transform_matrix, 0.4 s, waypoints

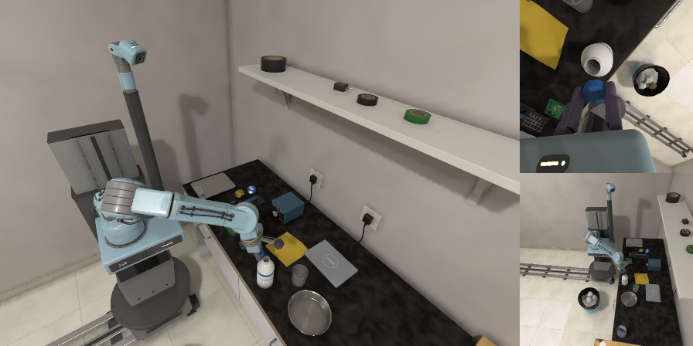R 542 372 186, 16 20 -97, 76 -65 -1, 31. Camera 966 73 919, -67 46 -59, 55 83 2
matrix: 0.626 0.764 0.157 0.542 0.738 -0.646 0.197 0.372 0.251 -0.007 -0.968 0.186; gripper: 0.031

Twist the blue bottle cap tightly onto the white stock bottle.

matrix: 0.652 0.741 0.164 0.547 0.716 -0.672 0.190 0.382 0.251 -0.007 -0.968 0.177; gripper: 0.000
